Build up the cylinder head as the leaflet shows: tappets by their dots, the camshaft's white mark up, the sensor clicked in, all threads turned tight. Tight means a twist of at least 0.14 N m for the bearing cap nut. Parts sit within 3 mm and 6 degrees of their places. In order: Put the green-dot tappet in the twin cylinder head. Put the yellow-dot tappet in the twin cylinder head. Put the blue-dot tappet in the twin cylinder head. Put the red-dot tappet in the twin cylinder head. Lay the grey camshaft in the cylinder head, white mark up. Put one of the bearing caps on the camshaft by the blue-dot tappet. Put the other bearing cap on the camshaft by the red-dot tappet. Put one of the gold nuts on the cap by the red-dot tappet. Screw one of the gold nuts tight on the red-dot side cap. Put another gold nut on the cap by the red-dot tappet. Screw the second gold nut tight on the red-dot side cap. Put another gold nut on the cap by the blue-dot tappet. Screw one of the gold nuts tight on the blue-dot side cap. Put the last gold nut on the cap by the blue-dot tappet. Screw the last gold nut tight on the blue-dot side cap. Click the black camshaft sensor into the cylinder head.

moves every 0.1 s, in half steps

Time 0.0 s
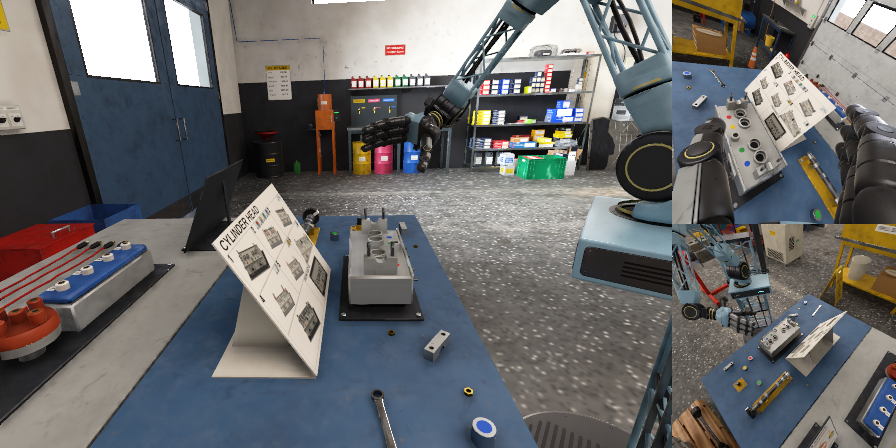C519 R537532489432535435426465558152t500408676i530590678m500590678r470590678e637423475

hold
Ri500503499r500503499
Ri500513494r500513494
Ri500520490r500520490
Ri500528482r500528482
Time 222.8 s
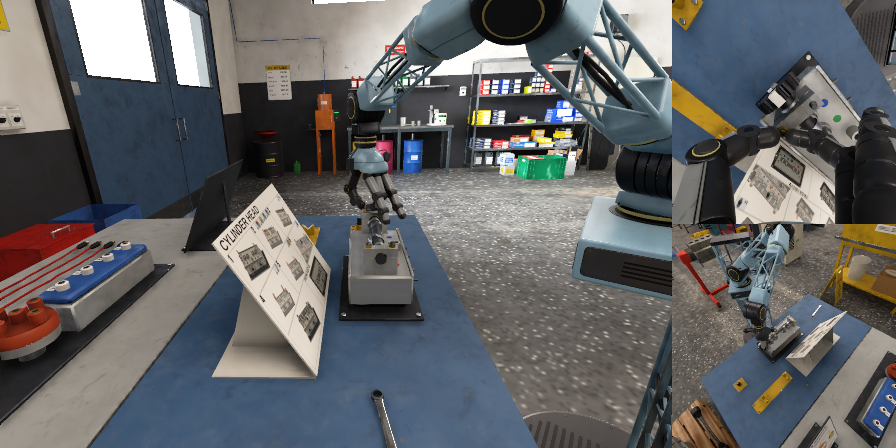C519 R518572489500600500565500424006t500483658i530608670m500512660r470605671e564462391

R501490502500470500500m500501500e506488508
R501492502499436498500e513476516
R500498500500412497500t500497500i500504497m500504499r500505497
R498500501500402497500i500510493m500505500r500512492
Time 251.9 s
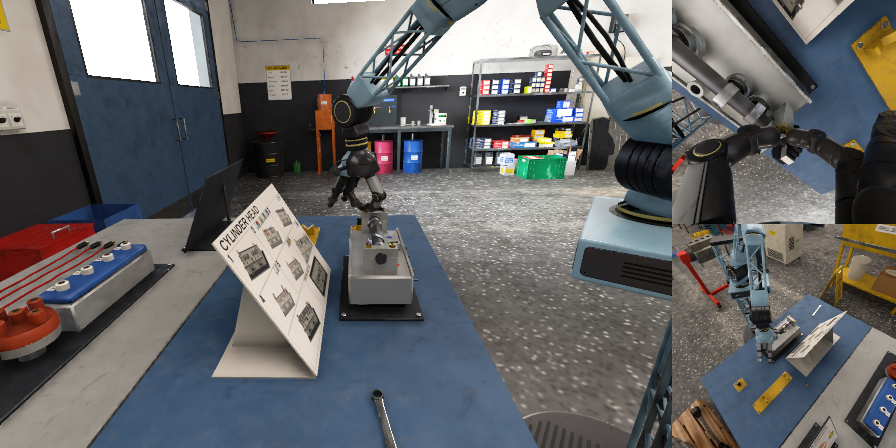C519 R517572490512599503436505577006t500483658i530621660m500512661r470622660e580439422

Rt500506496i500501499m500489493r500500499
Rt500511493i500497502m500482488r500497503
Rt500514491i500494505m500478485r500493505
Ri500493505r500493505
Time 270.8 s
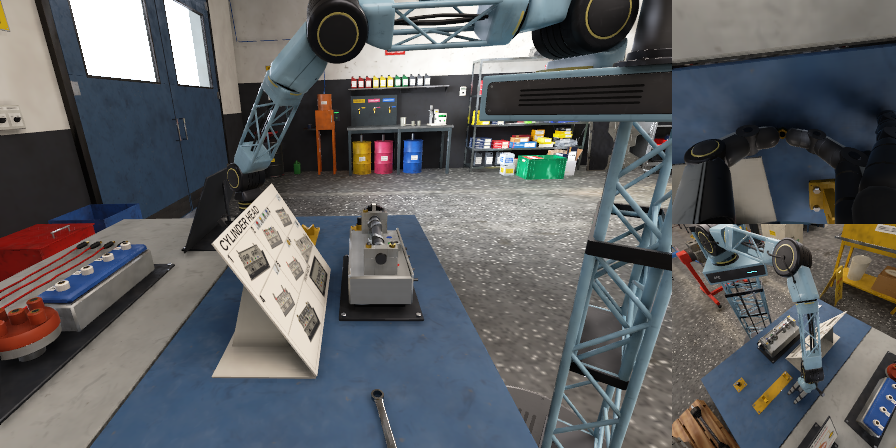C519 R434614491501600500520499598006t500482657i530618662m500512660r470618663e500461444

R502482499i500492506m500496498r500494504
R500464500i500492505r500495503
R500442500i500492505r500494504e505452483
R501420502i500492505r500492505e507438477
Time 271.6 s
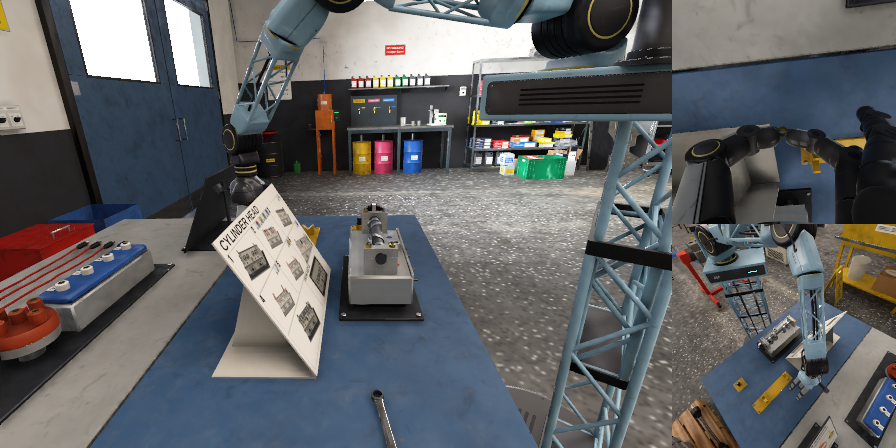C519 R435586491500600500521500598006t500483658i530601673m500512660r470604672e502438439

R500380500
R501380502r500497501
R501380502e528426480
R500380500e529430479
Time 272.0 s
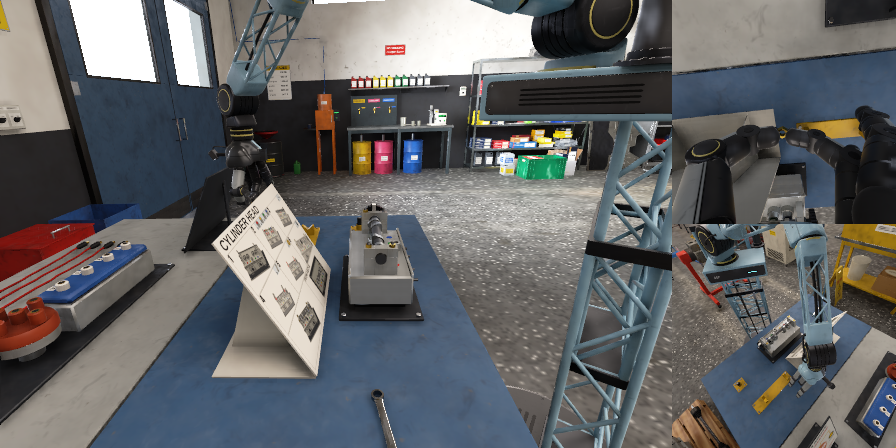C519 R435562491500600500521500598006t500483658i530600674m500512660r470600674e508421436

R500380500e530432483
R500390500e528438488
R501408502e525450490
R501434502
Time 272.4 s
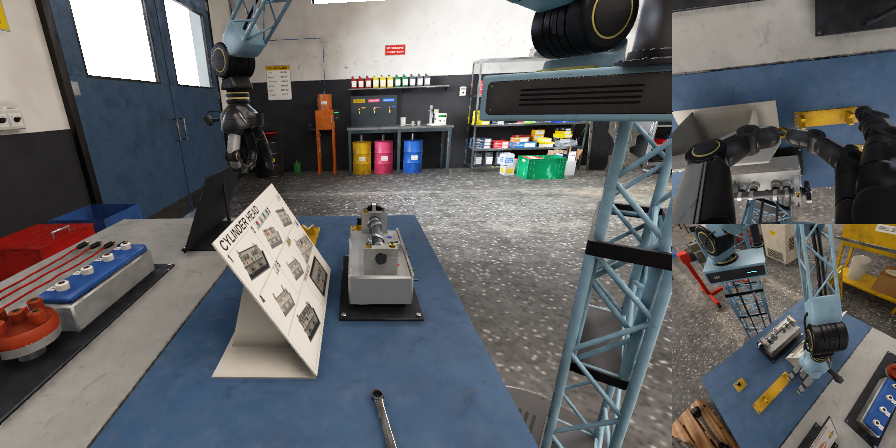C519 R435539491500600500521500598006t500483658i530600674m500512660r470600674e514408433

R498462501
R500486500
R500496500
hold
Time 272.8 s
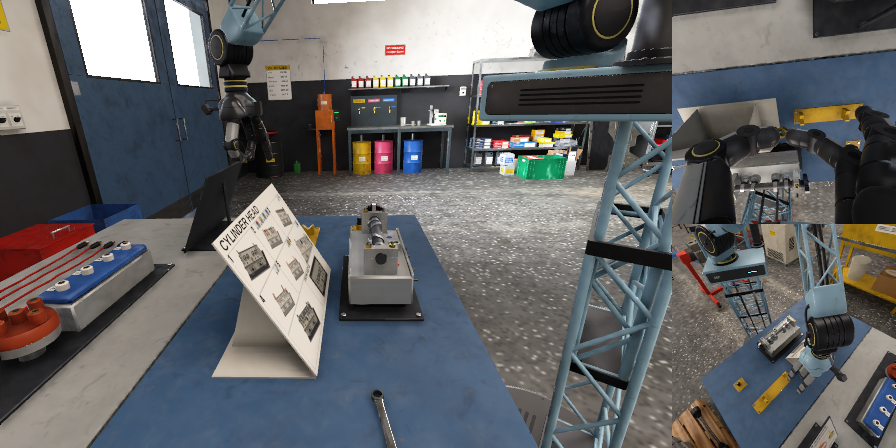C519 R435535491501600500520500598006t500483658i530600674m500512660r470600674e515405433

hold
hold
B497500500
B489500500
B478500500
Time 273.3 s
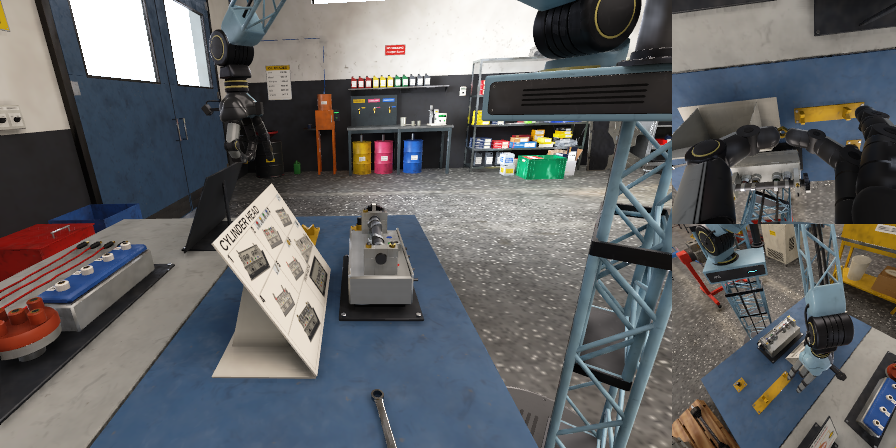C519 R436535489501600500520500598006t500483658i530600674m500512660r470600674e516405432

B466500499
B454500499
B445500499
R502498499501500502500 B438500499
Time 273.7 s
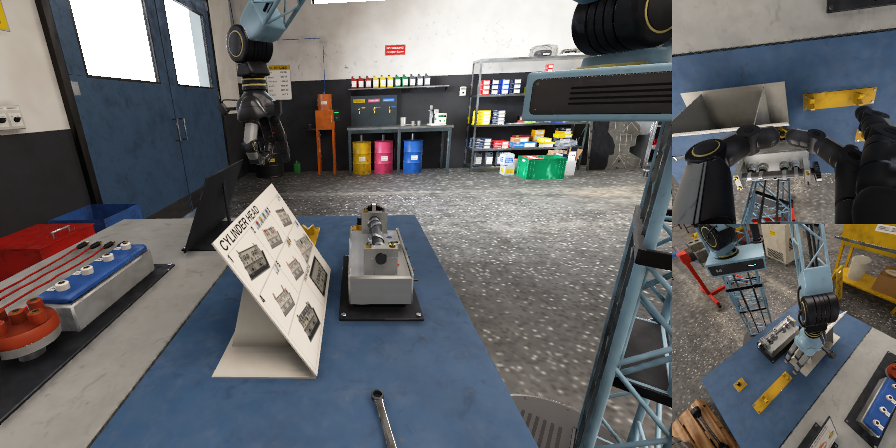C519 R452535477501600500521500598006t500483658i530600674m500512660r470600674e530405422

R502498499 B433500499
B430500499
B430500499
B433500499
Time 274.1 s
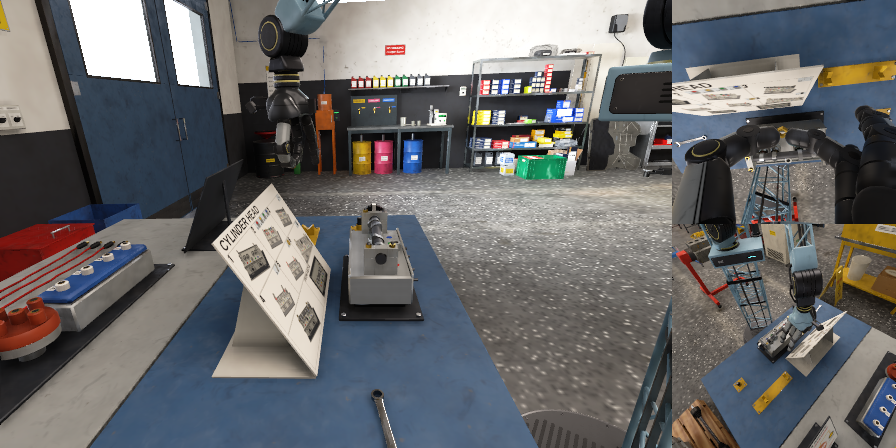C519 R474534460500600501521499598006t500483658i530600674m500512660r470600674e551405404

B437500499
B444500499
B453500500
B465500500
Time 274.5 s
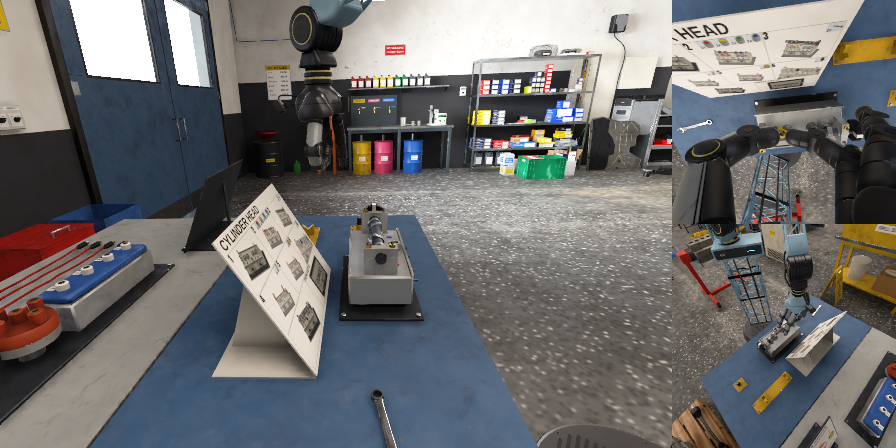C519 R491534447500600501521499598006t500483658i530600674m500512660r470600674e569405390

B477500500
B489500500
hold
hold
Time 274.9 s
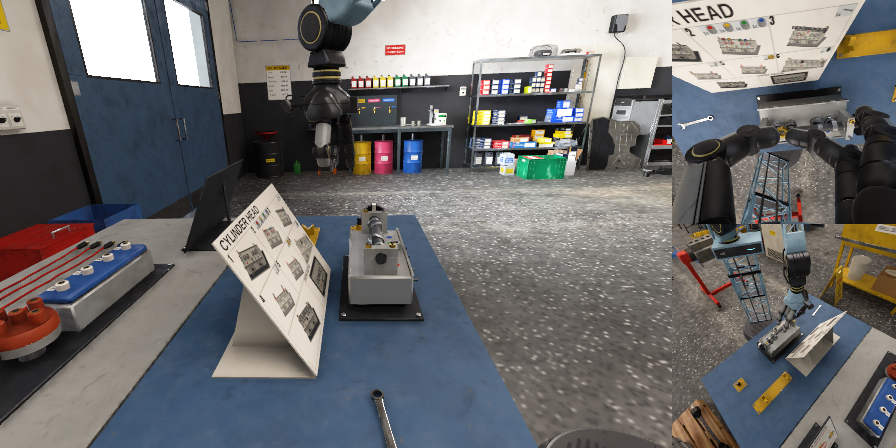C519 R494535445500600501521499598006t500483658i530600674m500512660r470600674e574405386

hold
hold
hold
R500506500e500506500
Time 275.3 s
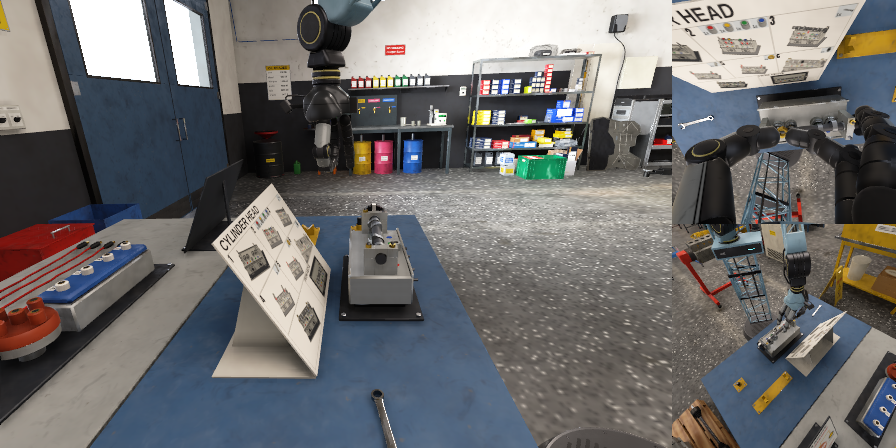C519 R494535445500600501521499598006t500483658i530600674m500512660r470600674e574405386

R500520500e500520500
R501536502e500536500
R501548502e498546501
R500554500e498550501
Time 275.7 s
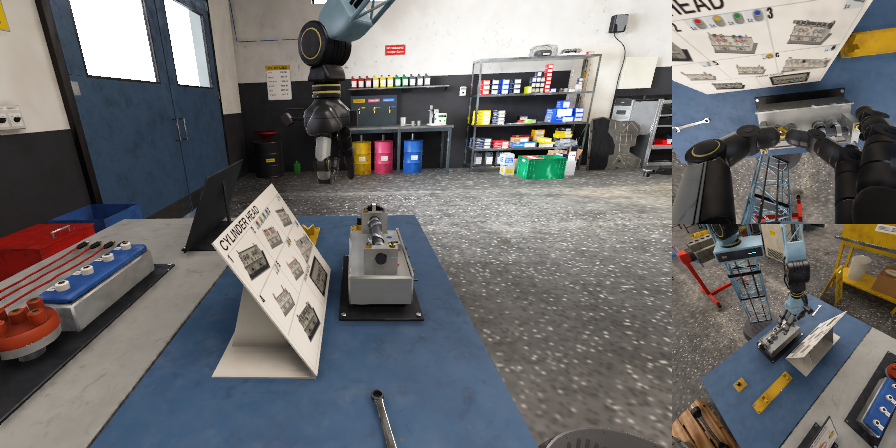C519 R494543445500600501521499598006t500483658i530600674m500512660r470600674e574412386

R500552500e498550501
R500548500e500548500
R500546500e500546500
R500544500e500544500
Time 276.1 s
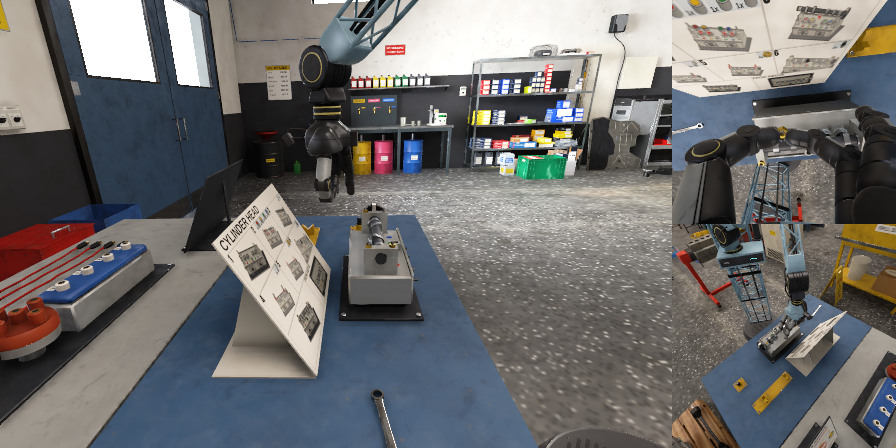C519 R494553445500600501521499598006t500483658i530600674m500512660r470600674e574422387

R501544502e500544500
R501544502e500544500
R503544500e500544500
R500538500e502540499
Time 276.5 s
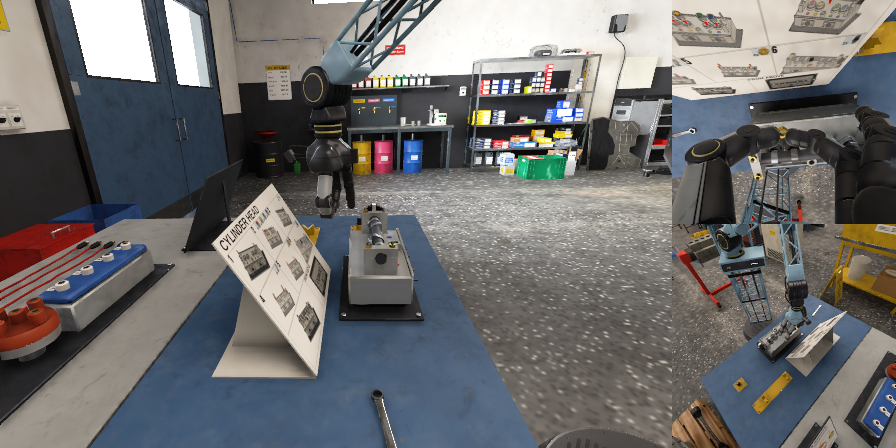C519 R494562445500600501521499598006t500483658i530600674m500512660r470600674e574431387

R500528500e503534497
Re504520499
hold
hold
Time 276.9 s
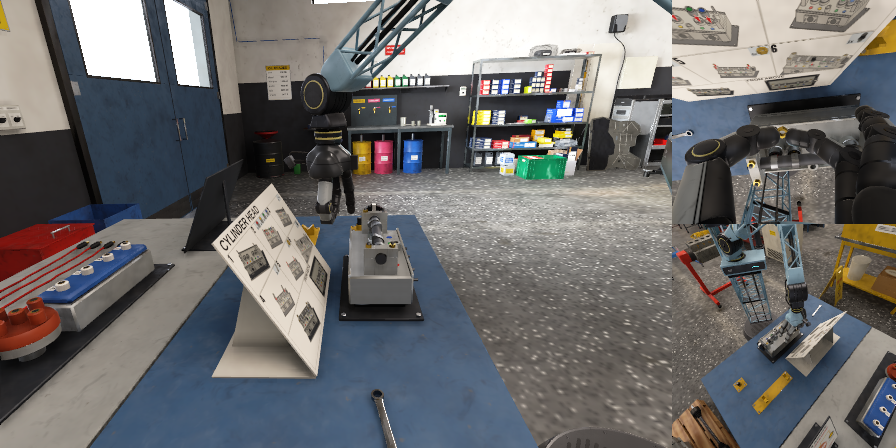C519 R494564445500600501521499598006t500483658i530600674m500512660r470600674e574435386

hold
hold
R503502503500492500500
R506500508500482500500
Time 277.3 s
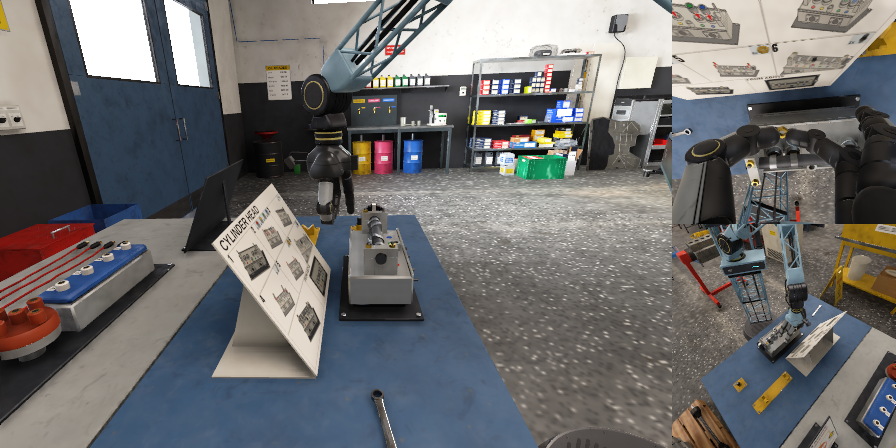C519 R494564445500600501517499598006t500483658i530600674m500512660r470600674e574435387

R513500516500458500500
R520500522500436500500
R525500528500422500500
R527498530500414500500e514468546
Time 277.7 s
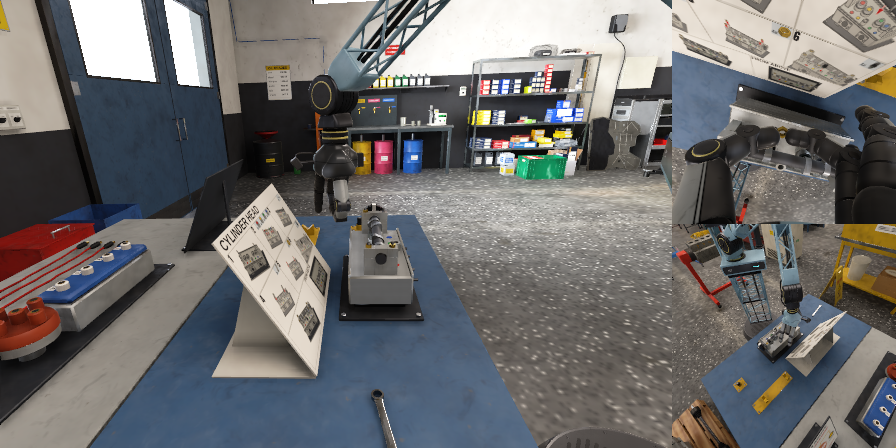C519 R498565450500600501472499596006t500483658i530600674m500512660r470600674e576430394

R528500531500412500500
R526500533500410500500
R528500534500410500500
R529498533502408499500
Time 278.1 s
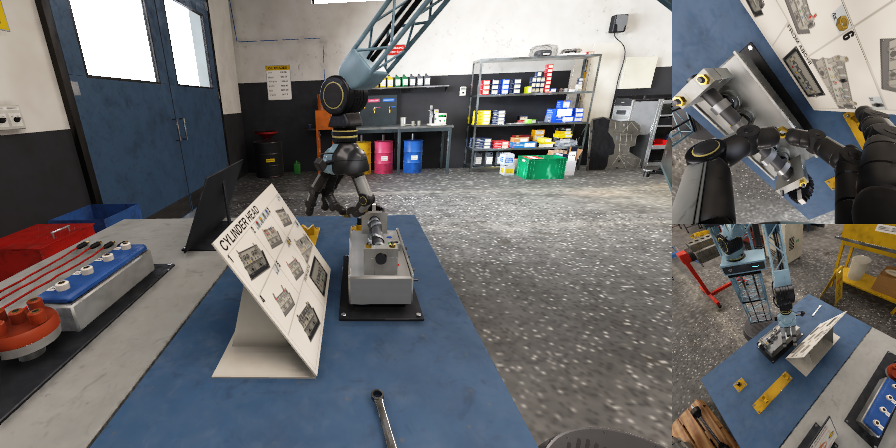C519 R504565456499600500420499560006t500483658i530600674m500512660r470600674e579424405

R528498531502406499500e521474555
R528500531500406500500e521476558
R529500536500406500500
R530500537500404500500
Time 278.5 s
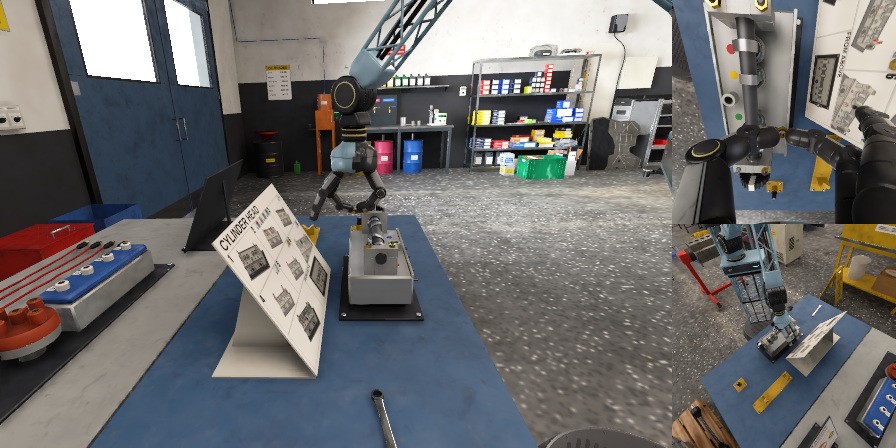C519 R509565463499600500400499497006t500483658i530600674m500512660r470600674e584419417

R530500535500404500500
R529498533500404500500
R529500533502404499500
R530500535502404499500e526490558
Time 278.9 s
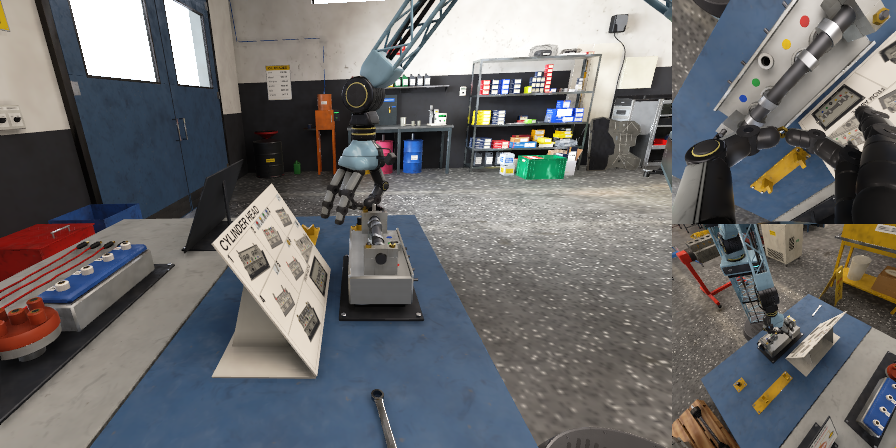C519 R515565470499600500425500434006t500483658i530600674m500512660r470600674e589415431

R529500536500402500500e528490560
R530500535500400500500
R530500535500400500500
R529500536502402499500
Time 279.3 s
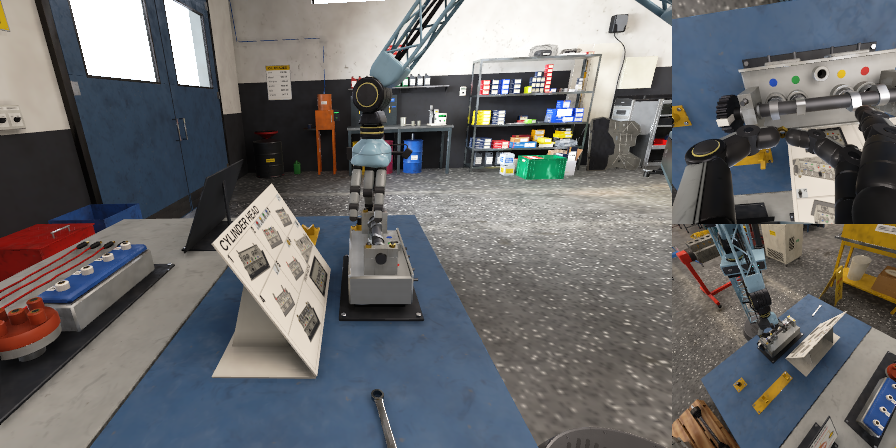C519 R521565477499600500487500401006t500483658i530600674m500512660r470600674e596413444

R529500536502400499500
R530500535500398500500
R532500536499398498500e540500563
R532500536500400500500
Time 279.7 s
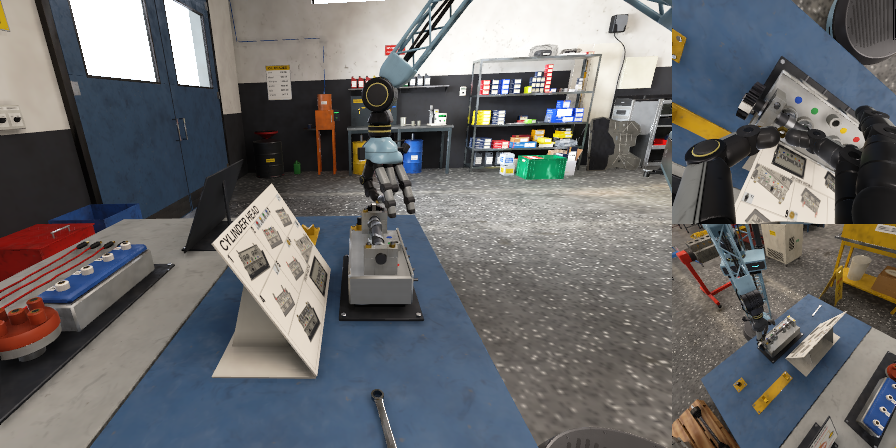C519 R527565484500600500556500417006t500483658i530600674m500512660r470600674e603413457

R527506530500414500500
R522510524500434500500
R513514516500458500500e518514542
R505514506500478500500e512514531
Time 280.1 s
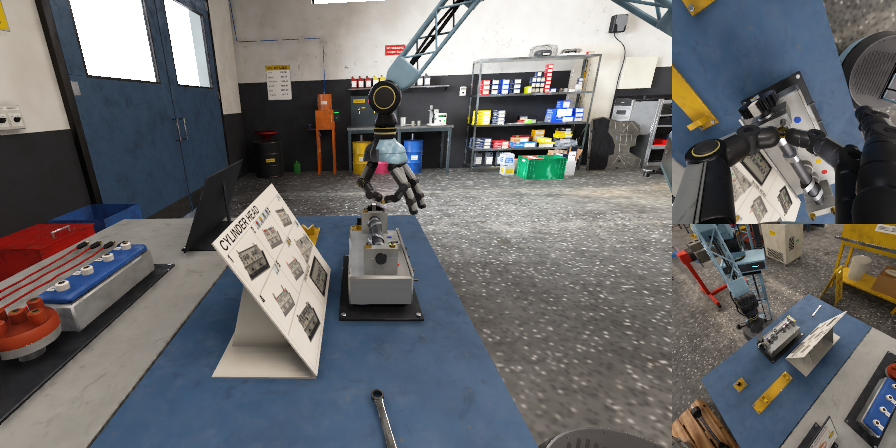C519 R531567488500600500585500447006t500483658i530600674m500512660r470600674e609414467

R501510502e505510519
Re501504504
R500500500
R500500500500500500500
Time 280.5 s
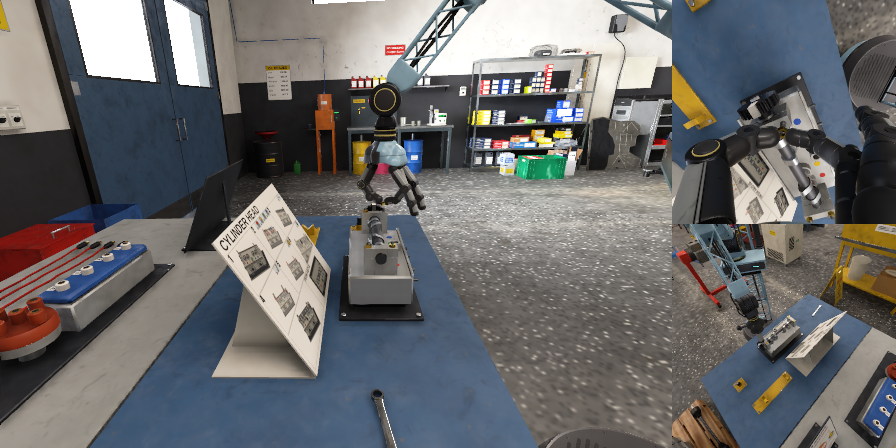C519 R531568488500600500586500449006t500483658i530600674m500512660r470600674e610416470

hold
hold
R502504499
R500506500
R501512502
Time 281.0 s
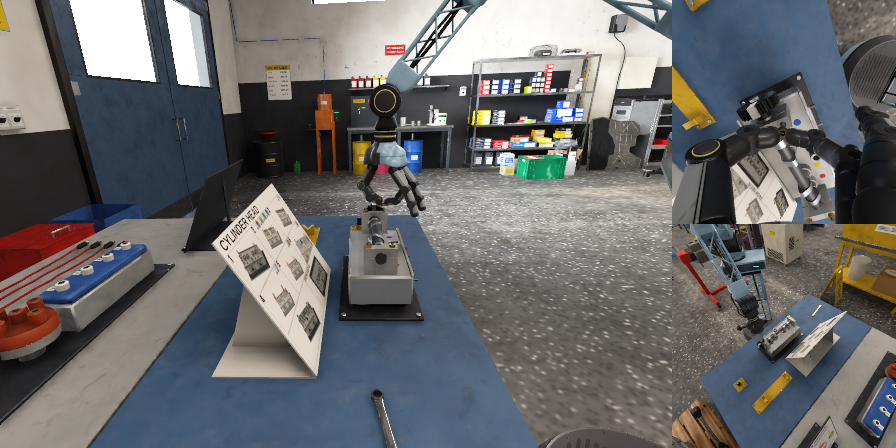C519 R531568488500600500586500449006t500483658i530600674m500512660r470600674e609416470

R500514500
R500516500
R500514500
hold
